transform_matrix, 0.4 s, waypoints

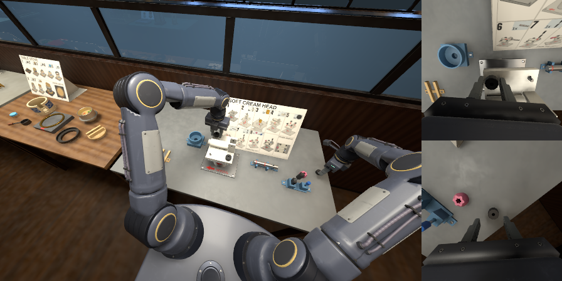R 531 -461 59, 0 0 -100, 79 -61 0, 52. L 515 127 172, 0 0 -100, -11 -99 0, 35. Base. Camera 45 20 743, 58 17 -79, 28 -96 0
right matrix: 0.610 0.792 -0.002 0.531 0.792 -0.610 0.001 -0.461 0.000 -0.002 -1.000 0.059; gripper: 0.052
left matrix: 0.994 -0.112 -0.002 0.515 -0.112 -0.994 0.002 0.127 -0.002 -0.002 -1.000 0.172; gripper: 0.035
base: 0.000 0.000 0.000

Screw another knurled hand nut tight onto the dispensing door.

right matrix: 0.610 0.792 -0.002 0.531 0.792 -0.610 0.002 -0.461 0.001 -0.003 -1.000 0.058
left matrix: 0.663 0.749 -0.004 0.515 0.749 -0.663 0.002 0.127 -0.001 -0.004 -1.000 0.172
